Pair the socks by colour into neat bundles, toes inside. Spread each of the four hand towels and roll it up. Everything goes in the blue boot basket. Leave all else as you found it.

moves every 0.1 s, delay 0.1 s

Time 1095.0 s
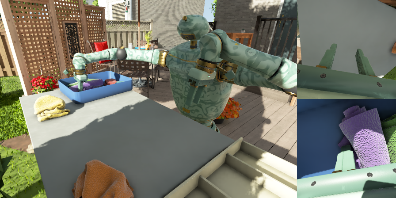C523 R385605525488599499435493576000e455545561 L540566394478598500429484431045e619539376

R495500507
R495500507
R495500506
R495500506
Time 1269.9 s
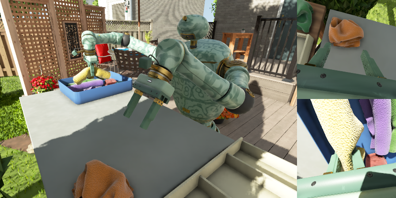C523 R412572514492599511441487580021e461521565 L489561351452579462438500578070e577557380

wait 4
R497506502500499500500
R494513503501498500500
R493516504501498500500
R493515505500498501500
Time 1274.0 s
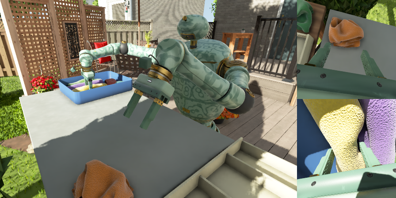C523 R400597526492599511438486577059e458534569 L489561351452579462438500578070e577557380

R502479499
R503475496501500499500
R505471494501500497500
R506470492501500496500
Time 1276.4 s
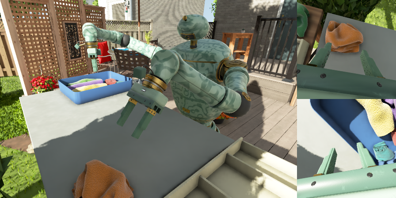C523 R425561502504600495487505599048e460523565 L484567348449576459438500578067e575561382

R523501485501517499500 L496506499
R523501485502517499495 L496506498499500501500
R522501486501516500500 L497506498499500502500
R523501486501517500500 L497506499
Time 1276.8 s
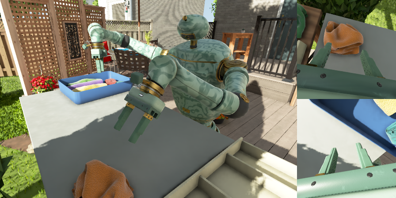C523 R435562496503600496513504599043e460524563 L482571348448574458438500578067e575563382

R523500486501517499500 L497506499
R521500487501515499500 L497506499499500501500
R514500492501510500500 L498504500
R505500498500503500497
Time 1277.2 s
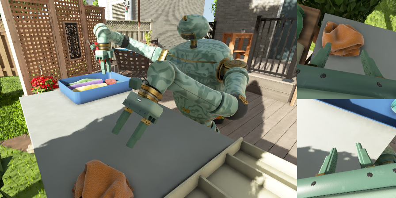C523 R444562490502600497535502593043e459524560 L480574347447573458438500578067e575564382

hold
R500500501500500500500
hold
R501499500
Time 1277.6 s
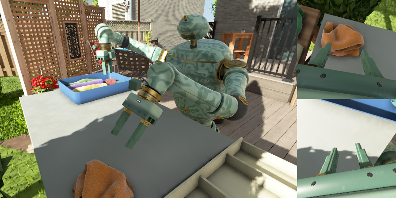C523 R444563490502600497537502593040e459524560 L480574347446573458438500578067e575564382

hold
hold
L492506500
L483513501
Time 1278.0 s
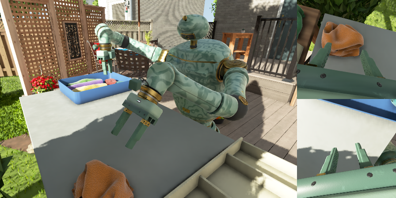C523 R445562490502600497537502593040e459524560 L479575347446573458438500578067e574564383

L479515502
L480515501499500501500
L481515501
L481515501
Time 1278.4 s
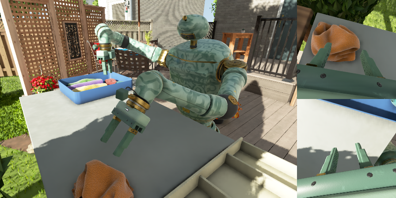C523 R444562490502600497537502593040e459524560 L470582348446573457438500578067e567566387

L485513499
L490512496
L493512495
L493512495
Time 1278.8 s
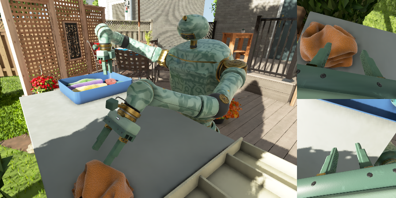C523 R444562490502600497537502593040e459524560 L464588346446573457438500578067e562566390

L492511495500500501500
L493511495
L493511495
L493511496500500500485
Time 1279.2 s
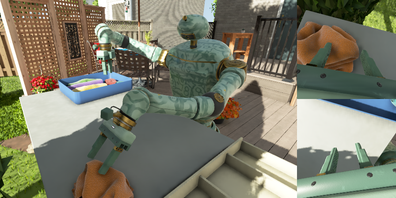C523 R444562490502600497537502593040e459524560 L461594344446572457438500578067e558565393

L497506497
L500501498499499501490
L502499499499499501490
L502499499500500500490
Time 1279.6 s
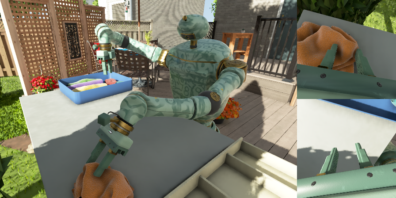C523 R444562490502600497537502593040e459524560 L460596343446572456437500578042e557565394

L501499499500500500490
L501499500500500500490
L501500500500500500490
L501499500500500500490
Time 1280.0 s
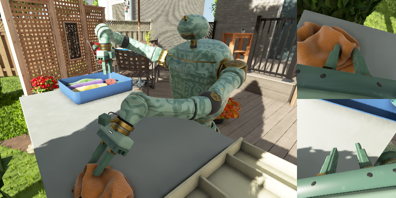C523 R444562490502600497537502593040e459524560 L460596342446572457437500578022e557565394

hold
L501499500500500500490
L501499500
hold
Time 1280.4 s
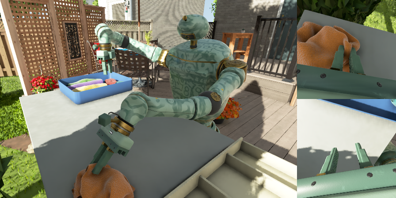C523 R444562490502600497537502593040e459524560 L460596342446572457437500578014e557565394

L501499500500500500493
L501498500500500500493
L501498500500500500495
L501499500500500500495
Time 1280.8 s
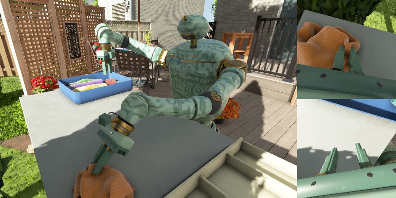C523 R444562490502600497537502593040e459524560 L460595342446572457437500578011e557565394

L501499500500500500495
hold
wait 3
L502489505499500501500
L503478510498500502500
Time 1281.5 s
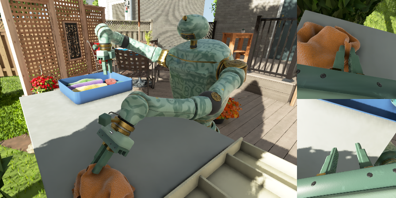C523 R444563490502600497537502593040e459524560 L461594343445571456437500578010e558565393

L503474511498500502500
L503474511498500502500
L503474511498500503500
L504474512498500503500
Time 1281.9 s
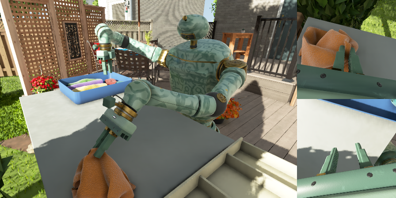C523 R444563490502600497537502593040e459524560 L462582348443568454437500578010e562565390

L504470517497500503500
L504467521497500503500
L505465523497500503500
L505464525498500503500
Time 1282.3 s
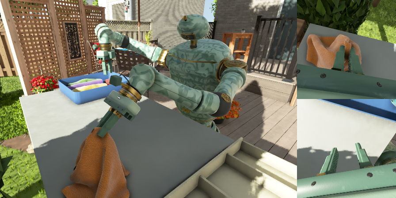C523 R444562490502600497537502593040e459524560 L464568356439563451438500578010e564563388

L505464525498500503500
L505463524497500503500
L504464524497500504500
L505463525497500504500
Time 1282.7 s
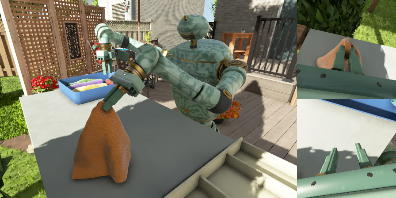C523 R444562490502600497537502593040e459524560 L466553366436557449438500578010e563559388

L507464528497500503500
L509462532497500504500
L509463534497500504500
L509463533497500504500
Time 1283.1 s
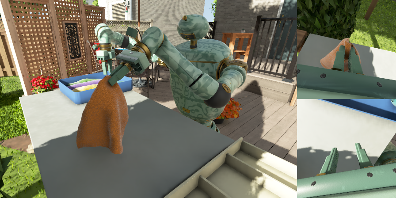C523 R444562490502600497537502593040e459524560 L469537380433551447438500578010e561554389

L510462533497500504500
L510462533497500504500
L510462534496500504500
L510463533496499503500
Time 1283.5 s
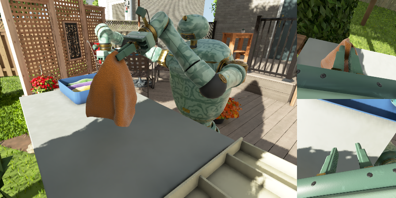C523 R444562490502600497537502593040e459524560 L474520394429544444438500578010e556545393

L509468531497499503500
L508473528498500503500
L509475526498500503500
L509475525498500503500
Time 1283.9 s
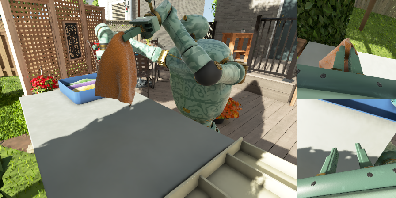C523 R444563490502600497537502593040e459524560 L477508407428539442438500578010e553535398

L508475526497500503500
L508476525498500503500e504470508
L505486515499500502500e507477503
L503495504
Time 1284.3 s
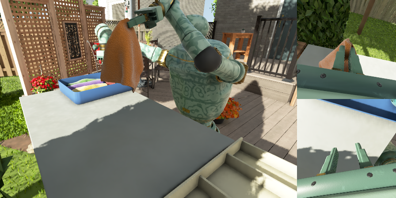C523 R444562490502600497537502593040e459524560 L480499417427534441437500578010e554524401

hold
hold
hold
hold
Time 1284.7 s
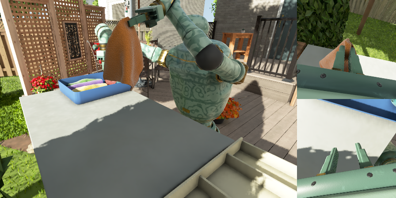C523 R444562490502600497537502593040e459524560 L480499416427534441438500578010e554524401

hold
hold
hold
L510511494501500499500e515498487
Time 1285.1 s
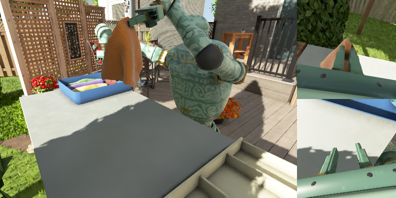C523 R444562490502600497537502593040e459524560 L480499416427534441438500578010e554524401

L520523487502500497500e526500477
L525527483503500496500
L523527484504500496500
L522527484503500496500
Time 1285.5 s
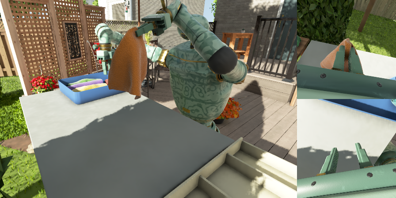C523 R444562490502600497537502593040e459524560 L490510410428539443438500578010e565527391

L523526484503499495500
L524526484503499495500
L522526486503500496500
L515526491504500496500
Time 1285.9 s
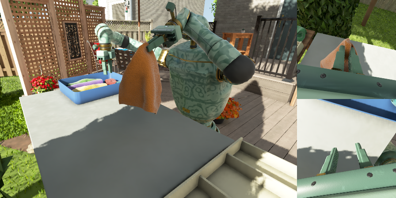C523 R444562490502600497537502593040e459524560 L499521403430546445438500578010e576533383

L509525496504500495500e509511494
L506524500503500495500e505510496
L506523501503500496500e505510496
L506523500503499496500
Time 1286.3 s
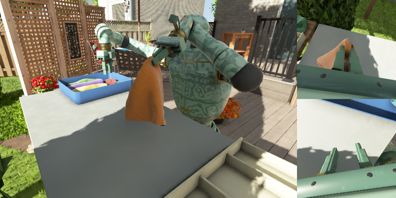C523 R444562490502600497537502593040e459524560 L502532402433553447438500578010e580538380

L505523501504499496500
L498520508504500497500
L490516515504501498500
L487514518505500499500
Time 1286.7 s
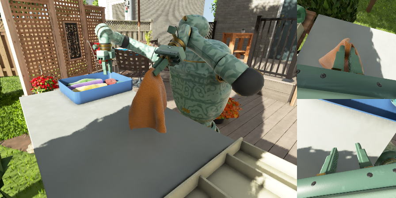C523 R445562490502600497537502593040e459524560 L501542405436559450438499578010e578540380

L487514519505500499500
L487514519505500499500
L487515519505501499500
L486519520505501498500e481511508
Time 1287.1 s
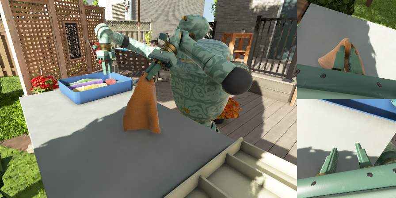C523 R444562490502600497537502593040e459524560 L495549413437564455438494578010e571541384

L486524521505500498500
L485528522505500498500
L485527522506501497500
L486527522506501497500
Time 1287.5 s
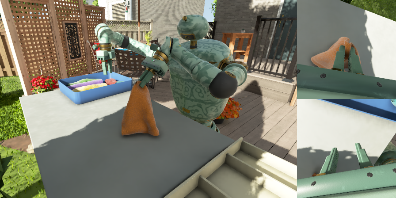C523 R444562490502600497537502593040e459524560 L489560423440570461438490578010e562547388

L486527522505501498500
L485527522505501498500
L485527522506501497500e483521515
L487526521506501497500e485522515
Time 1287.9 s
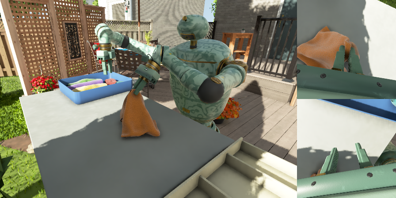C523 R444562490502600497537502593040e459524560 L482573432443576467438487577010e555554394

L488525520505501498500
L488525519505501498500
L487525518505501497500
L487524519506502497500
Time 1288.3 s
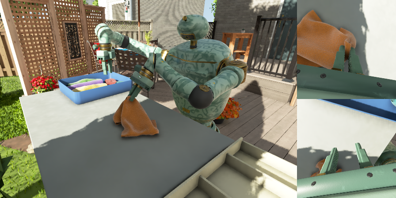C523 R444562490502600497537502593040e459524560 L476584441447580474438484577010e549563400

L488524519506501498500
L488524518505501498500
L488522517505501498500
L493514511
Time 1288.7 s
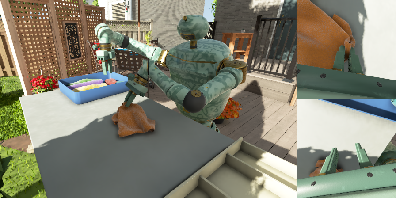C523 R444562490502600497537502593040e459524560 L470595449450584482439480576010e546570407

L499504504
hold
hold
hold
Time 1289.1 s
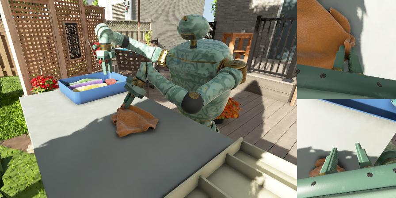C523 R444562490502600497537502593040e459524560 L470596450449584482439479576010e546571408

hold
L500499500501500500510
L500498500501501499530
hold
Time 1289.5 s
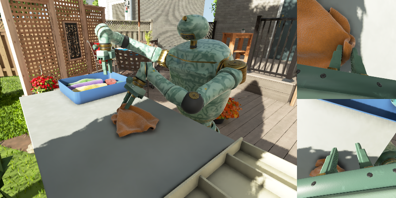C523 R444562490502600497537502593040e459524560 L470596450450585483439479577040e546571408

L501496499
L503489498499502498500
L505481497499505496503
L506477496499506496500
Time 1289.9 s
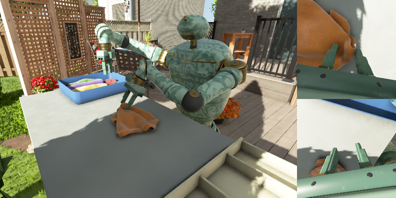C523 R444562490502600497537502593040e459524560 L471592449452586484441482579043e545567407

L507477495498506495500e499484496
L507477495498506495500
L506478495498506495500
L505486489498509494500
